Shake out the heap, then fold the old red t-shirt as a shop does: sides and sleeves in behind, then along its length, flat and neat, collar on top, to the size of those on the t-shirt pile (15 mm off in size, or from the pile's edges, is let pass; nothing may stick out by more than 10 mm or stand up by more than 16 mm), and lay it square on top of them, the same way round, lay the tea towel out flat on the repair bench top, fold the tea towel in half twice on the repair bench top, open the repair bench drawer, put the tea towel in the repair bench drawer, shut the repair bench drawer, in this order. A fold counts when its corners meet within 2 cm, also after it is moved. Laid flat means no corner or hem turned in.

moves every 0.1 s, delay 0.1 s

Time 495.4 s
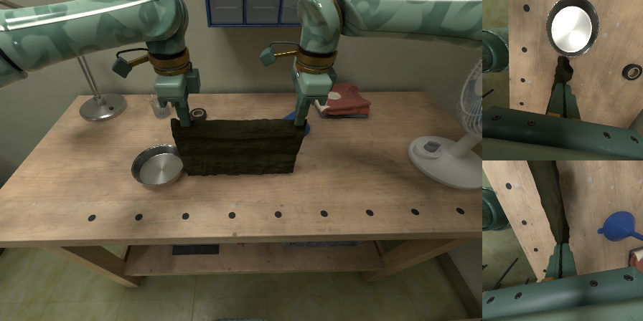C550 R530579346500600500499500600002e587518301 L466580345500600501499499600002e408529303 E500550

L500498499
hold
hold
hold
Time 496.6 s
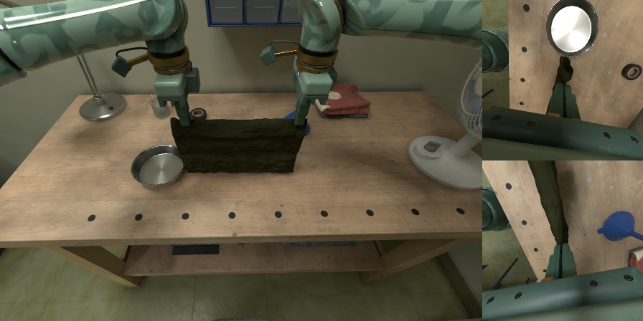C550 R530579346500600500499500600002e587518301 L466580345500600501499499600002e408529302 E500550

R500498494 L500499494
R501498487 L501498487
R501497480 L501497480
R501497475 L502497475499500500500
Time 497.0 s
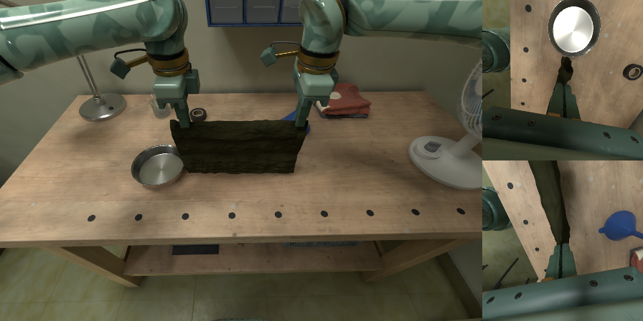C550 R530578344500600500499500600002e588518300 L467580343500600501499499600002e406529302 E500550

R501497473499500500500 L502497473
R501497473 L501498474
R501498474 L501498474
R501499474 L501498473
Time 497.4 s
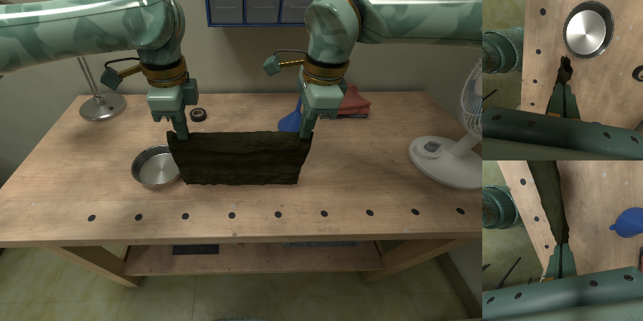C550 R531577333500600500499500600002e594517297 L467579332500600501499499600002e402526299 E500550

R501499473 L502499473
R500498473 L501499473
R500498472 L501499472
R500499470 L501499470
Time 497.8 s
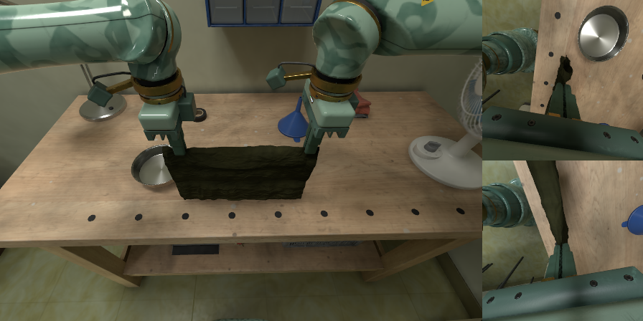C550 R531577321500600500499500600002e598516294 L468579320500600500499500600002e399524297 E500550

R500500467 L500500468
R500500466 L500500466
R500500467 L501501467
R500501469 L501501469499500499500
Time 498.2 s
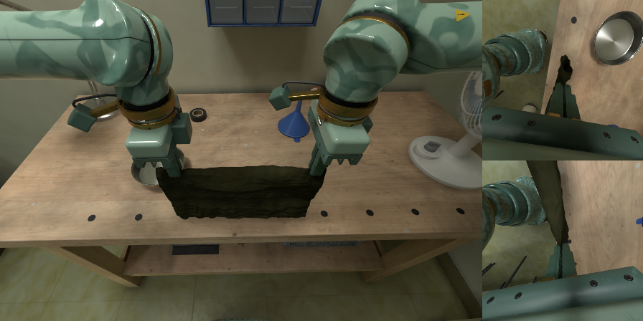C550 R531577308500600500499500600002e602516292 L468579307500600501499499600002e396522295 E500550

R500501472 L500501473
R499501477 L500501477
R499502484 L500502484
R500503491 L501504491499500500500
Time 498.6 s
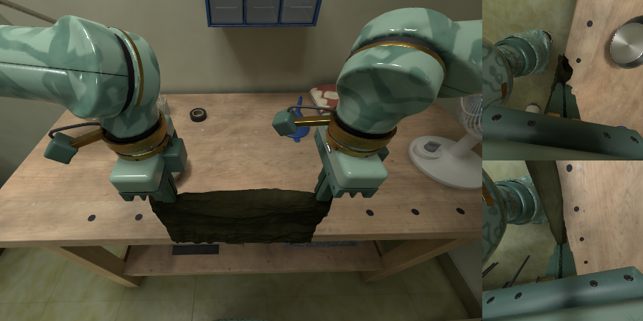C550 R531578296500600500499500600002e604517291 L468579295501600500499500600002e395520294 E500550

R500508496498500501500 L501508496498500500500
R500513499497500501500 L500513499497500500500
R500518500497500500500 L500517500497500500500
R500520500497500500500 L500520500497500500500
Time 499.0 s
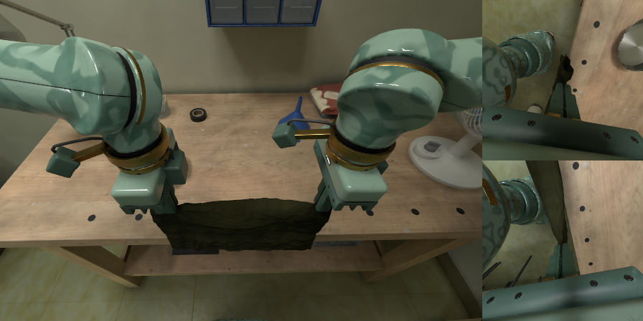C550 R531582293500600497499503600002e604519292 L468583293500600497499503600002e395522295 E500550

R500520501497500500500 L500521502497500500500e500521504
R501520504496500500500 L500520505496500500500
R500520510495500500500 L500519510495500500500
R500520516494499500500 L500520516495500500500
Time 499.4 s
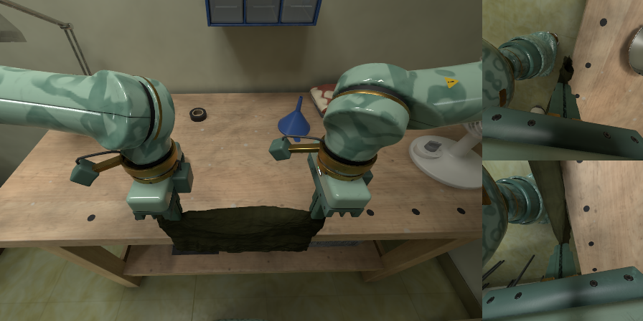C550 R531590294500600492500508600002e603525293 L468592293500600492499508600002e396530296 E500550

R500521521494499500500 L499521521495500500500
R500521524495500500500 L499521525495500500500
R501521526495500500500 L499520527495500500500
R501520527495500500500 L499519527495500500500
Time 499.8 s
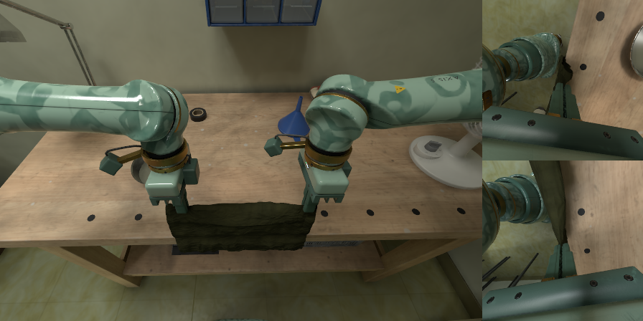C550 R531599303500598483499517598002e601530296 L468601302500599483499517599002e397538298 E500550

R500518526496500500500 L500518526495500500500
R500516524496500500500 L500516525495500500500
R501516525496500500500 L500515524495500499500
R500516525495500500500 L500515524496500499500
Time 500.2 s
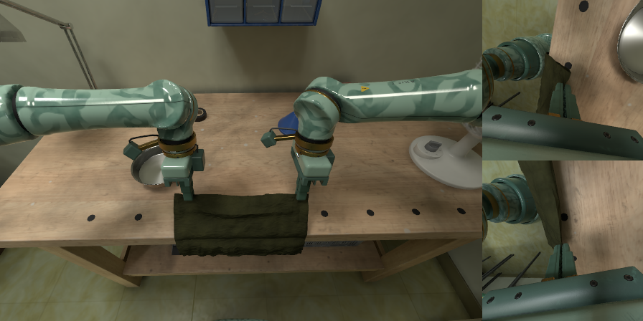C550 R531607315500597475499525597002e595535300 L468609314500597475499525597002e402544300 E500550

R500515525496500500500 L499515525496500500500
R500514524496500499500 L499514525496500500500
R501513524496500499500 L500513524496500500500
R500512523496500500500 L500512524497500500500
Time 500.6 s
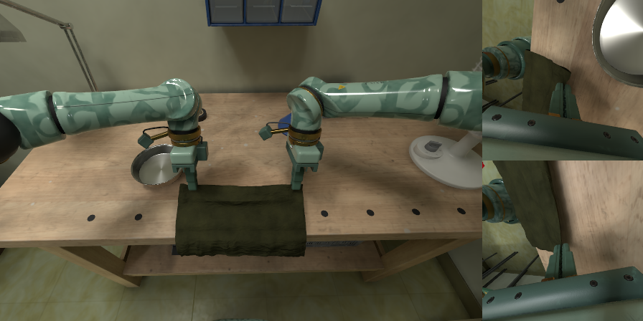C550 R531614324500595468499532595002e587539303 L468615324501595468499532595002e409549302 E500550

R500510522497500500500 L500510522497500500500
R500509520497500500500 L500509520497500500500
R500508519498500500500 L500507518497500500500
R500507517498500500500 L500506517
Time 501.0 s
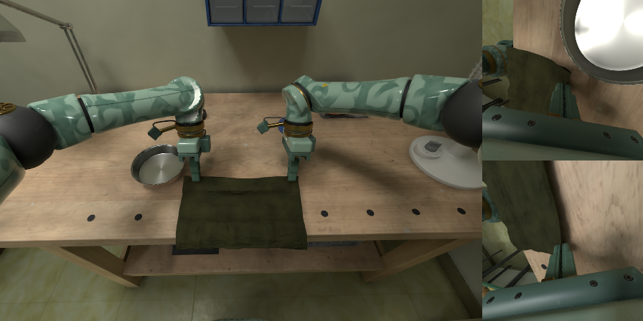C550 R531619336500592462499538592002e577543306 L468621335501592462499538592002e418553305 E500550

R500506516498500500500 L500506516499500500500
R501505515498500499500 L500505515498500501500
R501504512 L500503512
R500502508499500500500 L500502508499500500500
